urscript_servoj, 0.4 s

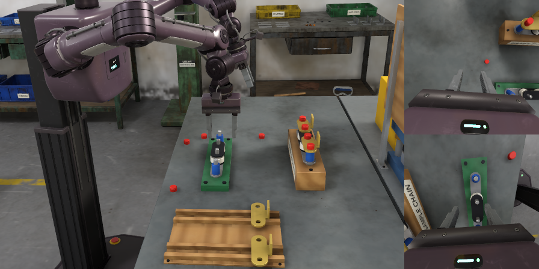R joints 113 20 -117 97 -69 19 65, 485 -72 128, 0 0 -100, -98 -18 0, 61. L joints 120 57 -115 114 -74 -3 -28, 513 260 184, 34 3 -94, 11 -99 0, 41. Torso joints 714. Base. Camera 769 -1267 684, -25 87 -41, 96 26 -4
servoj([1.9701, 0.3519, -2.0361, 1.6899, -1.2088, 0.3285, 1.1341]) # right
rq_move(114) # right
servoj([2.0949, 0.9901, -2.0060, 1.9918, -1.2981, -0.0492, -0.4845]) # left
rq_move(161) # left
set_torso([0.714])
set_base([0.000, 0.000, 0.0000])

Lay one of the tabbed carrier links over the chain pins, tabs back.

servoj([1.9991, 0.4565, -2.1598, 1.5461, -1.1909, 0.3853, 0.8739]) # right
rq_move(113) # right
servoj([2.0942, 0.9920, -2.0066, 1.9922, -1.2972, -0.0506, -0.4862]) # left
set_base([0.000, 0.000, 0.0001])
